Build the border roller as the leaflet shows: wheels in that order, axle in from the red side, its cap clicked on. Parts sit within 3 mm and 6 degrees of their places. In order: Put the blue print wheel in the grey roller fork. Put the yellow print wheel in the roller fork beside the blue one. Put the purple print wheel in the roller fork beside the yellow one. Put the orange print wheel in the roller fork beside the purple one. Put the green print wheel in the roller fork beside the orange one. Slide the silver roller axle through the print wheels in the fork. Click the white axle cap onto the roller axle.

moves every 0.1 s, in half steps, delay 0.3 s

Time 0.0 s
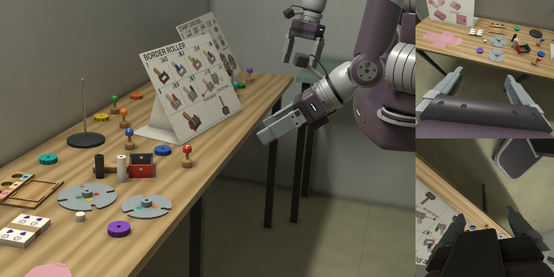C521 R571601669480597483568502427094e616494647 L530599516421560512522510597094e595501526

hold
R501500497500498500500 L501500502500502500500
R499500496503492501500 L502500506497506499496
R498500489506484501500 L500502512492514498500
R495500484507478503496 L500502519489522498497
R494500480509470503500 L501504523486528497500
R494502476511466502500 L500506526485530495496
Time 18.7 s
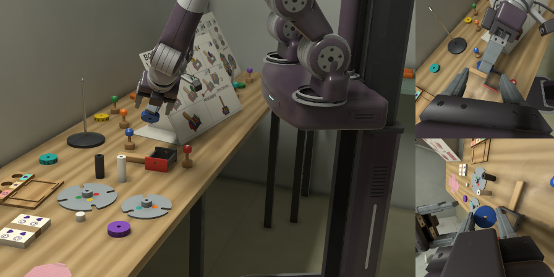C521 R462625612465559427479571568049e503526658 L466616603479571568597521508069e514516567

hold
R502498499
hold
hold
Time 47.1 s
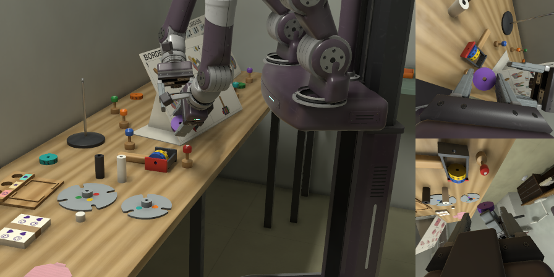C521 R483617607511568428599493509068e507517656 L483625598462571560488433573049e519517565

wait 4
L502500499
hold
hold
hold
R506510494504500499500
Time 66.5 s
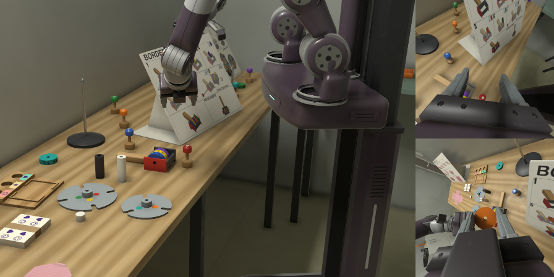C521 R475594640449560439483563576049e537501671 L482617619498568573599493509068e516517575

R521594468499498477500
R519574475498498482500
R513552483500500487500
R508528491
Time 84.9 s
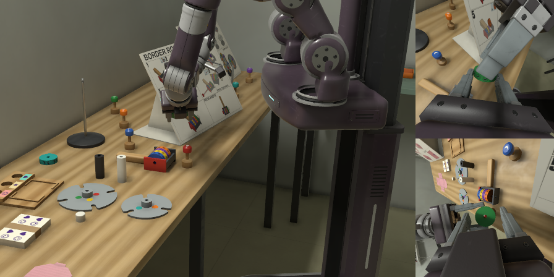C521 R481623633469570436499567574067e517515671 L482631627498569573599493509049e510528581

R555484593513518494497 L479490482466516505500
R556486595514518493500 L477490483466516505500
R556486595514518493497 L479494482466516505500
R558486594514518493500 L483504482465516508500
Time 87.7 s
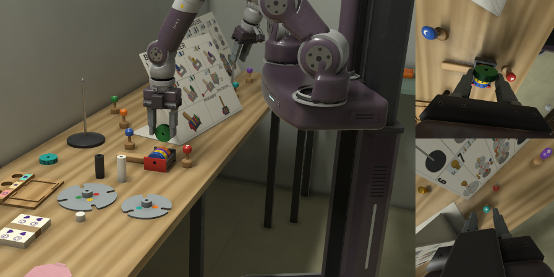C521 R532624779475594523578506562036e553517722 L471640616500600501596500474049e510527599

R502500512
hold
R500498500503500501500
hold
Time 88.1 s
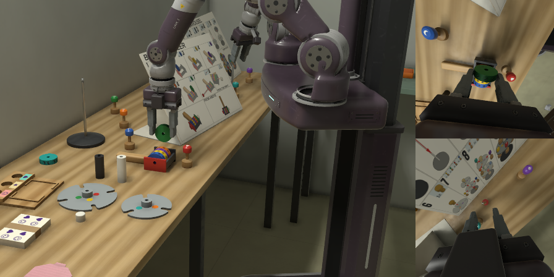C521 R532626792479593530583501556036e552522728 L471640616500600501596500474049e510527599

hold
hold
hold
hold
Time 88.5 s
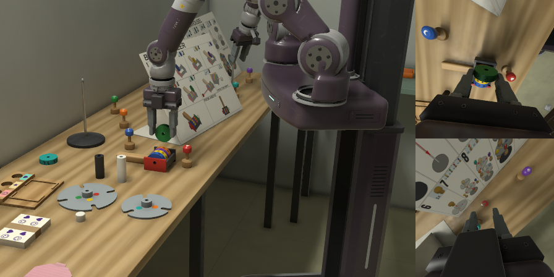C521 R532626792479593531583500556036e552522728 L471640616500600501596500474049e510527599

R501496497
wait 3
R498508501 L501506496498502501500
R494522506 L500514494
R489536512 L501518496
R486546515 L499516496
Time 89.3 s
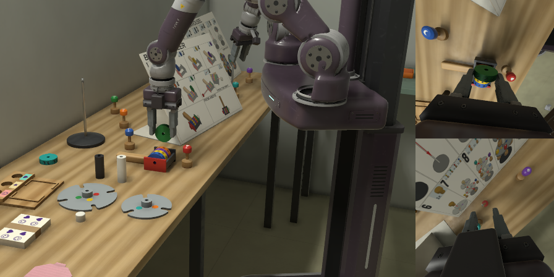C521 R532626792479593531583500556036e552523728 L471640616500600500596500474049e510527599

R488548515 L500510494
R491542511502500499500 L500504494
R494526508 L502504493
R498512505 L502506495
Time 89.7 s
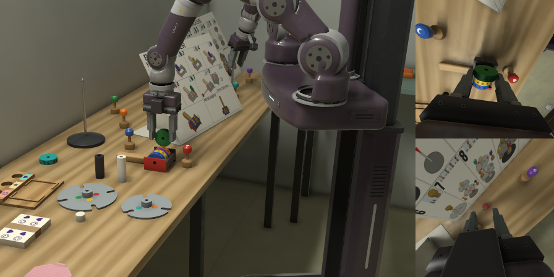C521 R529635795479593531583501556036e550531733 L471644615500600500596500473049e509530599

L503510497
R501500497500500500464 L502514499
L502522499
L502528499
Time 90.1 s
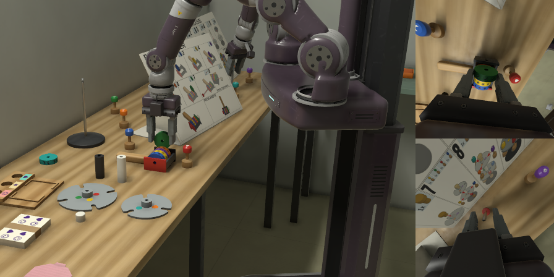C521 R528640797479593531583500556036e549534735 L471645614500600500596500473049e508530599

R502498499 L502528499
L500524500
L501514497
R502496499 L501506497500500500510
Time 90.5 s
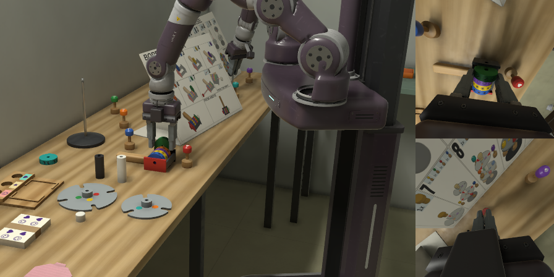C521 R528641797479593531583500556007e549534735 L471651614500600500596500473049e506535600

R502488499 L501500497500500500509
R503478497 L502498499
R505458490498500501500
R508438480494502500500
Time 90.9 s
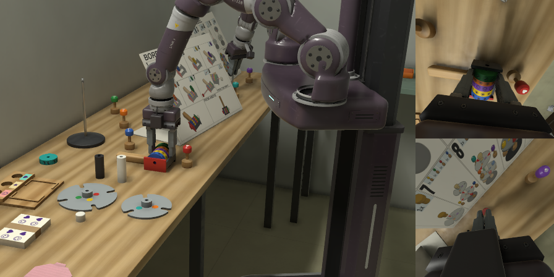C521 R528640797479593531583500556007e549534735 L471653614500600500596500473059e505537600

R516424467489502499500
R520416453485502499500
R520420436480504498500 L501494497
R520430423478504499500 L501486497500500500503
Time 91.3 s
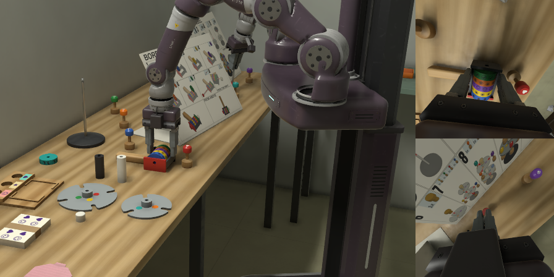C521 R529631795479593529583501555007e550525730 L471653614500600499596500473058e505537600

R515442408478504499500 L501470497503500501500
R511452397478504497500 L503454497505498502500
R508460389478502497500 L504442494510496505500
R506462388478502499500 L505436490516496505496
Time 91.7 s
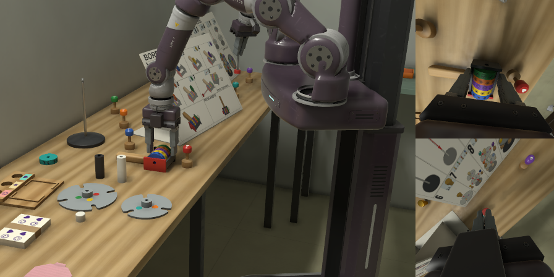C521 R532617783481596519585506553007e552515722 L471652614500600499596500473061e505536600

R499466386478504499500 L506434485526494508500
R491470389478504497500 L507436483533492510491
R479476391476504498500 L506436481535490509500
R467484391477502500500 L505436479536490511488
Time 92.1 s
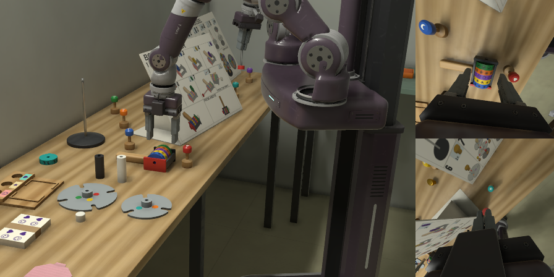C521 R534608761482598506586513550007e554504709 L471641613497600507597505475061e510526595

R456490390477502500500 L505436479536490511500
R452492392478504499500 L507438478536492511500e537470449
R448494393478504499500 L508440474536492511500e534476450
R448494391477504500500 L507444466536490513497e529482450
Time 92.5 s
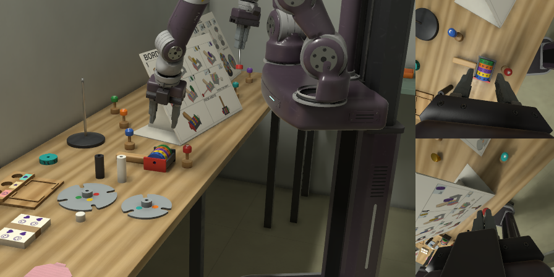C521 R528604736484598490588519544007e552498694 L472626609487593533597519486049e520514581

R448494393477504500500 L510450461536490511500
R448494393478504499500 L510456461533492510500
R448494393478504499500 L510468467526494508500
R450496392477504501500 L507478477519496506500
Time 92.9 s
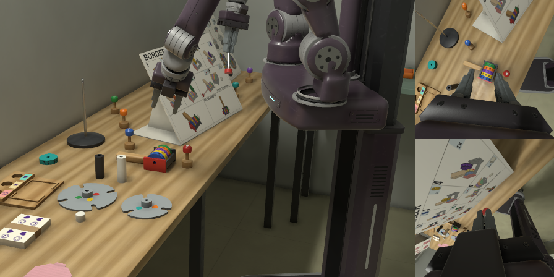C521 R517603714485596476589523538007e549496688 L474613603476580554595530499046e528509571

R450498392477504501500 L504488488511498502500
R453502394477504500500 L502494495
R453504394477504500500
R453504394477504500500
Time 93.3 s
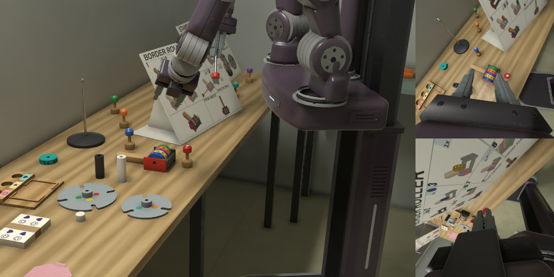C521 R506603691485592463591527533007e545496683 L475607596469568566593535508046e530509565

R455504393477506500500
R455504393479506501500e452510485 Le502500499
R455504393479504501500
R455504395477504500500
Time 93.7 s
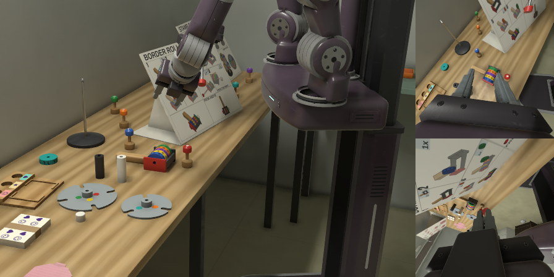C521 R495604669486586450592530526007e537498680 L475607596469568566594534508046e530509565

R453504395477506500500
R453502395479506501500
R457502399479504501500
R460502404479504501500
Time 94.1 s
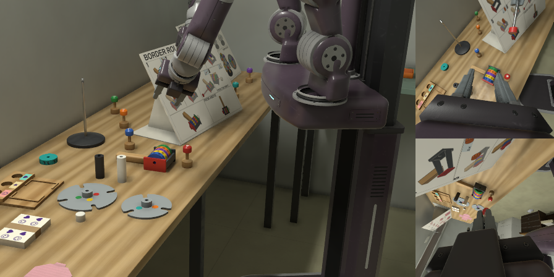C521 R485605646485578439593532518007e526502674 L475607596469568566594534508046e530509565

R468502424483504500500
R478500448487504500500
R488500470
R495498487
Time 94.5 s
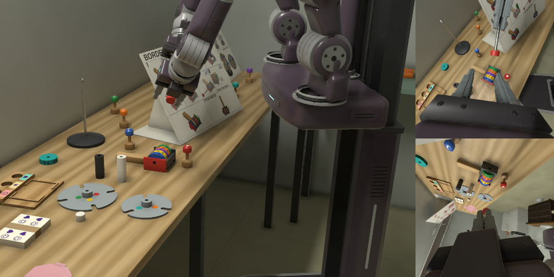C521 R476606626484569429593534511007e518507667 L475607596469568566594534508046e530509565

R499498496498500501500
L503498501
hold
hold
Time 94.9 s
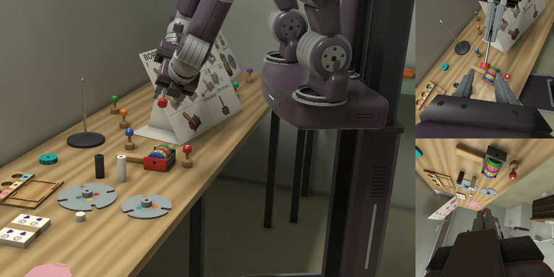C521 R473606620483566427594534509007e516509665 L475607596469568567594534508046e530509565

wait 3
R503498503
L503498501
hold
hold
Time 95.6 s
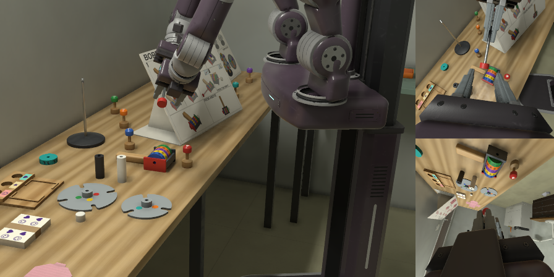C521 R473606620483565426594534509007e516509665 L475607596469568567594534508046e530509565

hold
B501503500
B502510499
B504521497
B506533495
